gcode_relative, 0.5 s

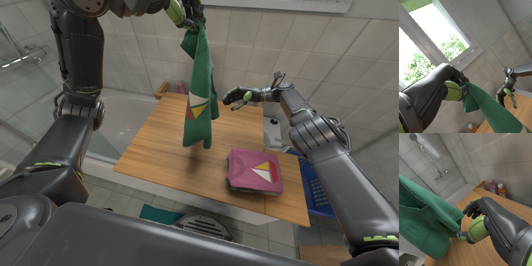R 595 -12 961, -61 69 -40, 75 66 0, 46, tips 15 16 124, 21 77 125, 4 78 125, -12 78 122, -28 80 109. L 494 110 1258, 50 -35 -79, -65 46 -61, 0, tips 16 -52 120, 23 -58 127, 3 -53 125, -12 -47 122, -28 -49 110. Base. Head 12 52. Camera 98 17 1369, 60 13 -79, 21 -98 0

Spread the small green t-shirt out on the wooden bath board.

T1 G91 G1 X-1.6 Y0.0 Z-1.1 A0.0 B0.5 C0.4 S46.2
T2 G91 G1 X-2.8 Y-1.8 Z1.9 A0.0 B0.1 C-2.7 S0.0
